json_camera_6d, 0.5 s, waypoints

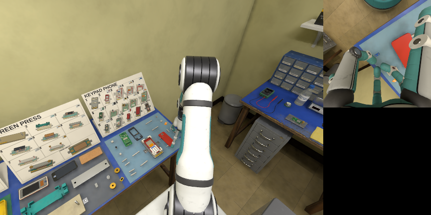R 120 165 1003, 0 73 69, -67 -51 54, 16, tips 0 -15 133, 113 -37 129, 9 13 133, -9 13 133, -113 -37 129. Base. Camera 850, 0 -73 -69
{"arm": {"position": [0.120, 0.165, 1.003], "rotation": [-0.740, 0.459, -0.491, -0.672, -0.509, 0.538], "gripper": 0.016, "thumb": [0.000, -0.015, 0.133], "index": [0.113, -0.037, 0.129], "middle": [0.009, 0.013, 0.133], "ring": [-0.009, 0.013, 0.133], "little": [-0.113, -0.037, 0.129]}, "base": [0.000, 0.000, 0.000]}

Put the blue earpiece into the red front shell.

{"arm": {"position": [0.118, 0.196, 1.031], "rotation": [-0.737, 0.462, -0.493, -0.676, -0.506, 0.536], "gripper": 0.015, "thumb": [0.000, -0.016, 0.133], "index": [0.112, -0.037, 0.129], "middle": [0.009, 0.013, 0.133], "ring": [-0.009, 0.013, 0.133], "little": [-0.113, -0.037, 0.129]}, "base": [0.000, 0.000, 0.000]}
